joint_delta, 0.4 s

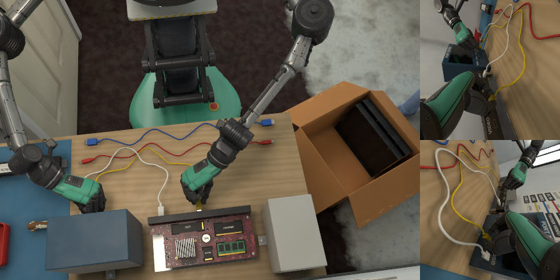R joints 77 53 -75 71 118 -45 -101, 663 -260 54, 58 2 -81, 4 100 5, 3, tips 15 34 125, 17 59 125, 6 45 62, -10 43 56, -22 42 50. L joints 94 28 -102 75 97 -24 -57, 665 11 58, 59 -2 -80, -4 100 -5, 2, tips 14 -34 124, 17 -57 125, 7 -45 63, -10 -43 56, -22 -42 51. Torso joints 227. Base. Camera 883 12 1004, -37 5 -93, 13 99 0

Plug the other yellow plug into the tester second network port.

R501489504482502497490497t501530487i505473487m500500501r500500500l500500500 L497498503494505498492498t504486495i501513495r500500500l500500500 B500500500
